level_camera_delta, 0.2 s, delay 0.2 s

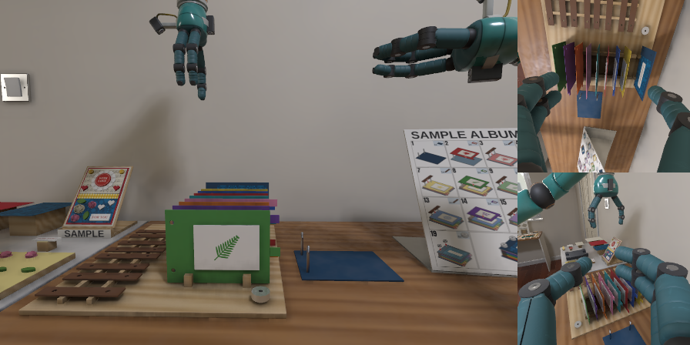R 187 -140 384, -93 -1 38, 38 0 93, 26, tips 0 -22 146, 12 20 147, -12 21 147. L -129 -137 528, 1 100 0, 0 0 100, 101, tips 0 60 146, 12 -57 147, -12 -57 147. Base. Head 36 4. Camera 212, 0 8 100, 100 0 0

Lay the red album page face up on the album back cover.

R501524500500500500501t500499500i500500500m500500500 L522577510500501500473t500489500i500518500m500518500 B500500500
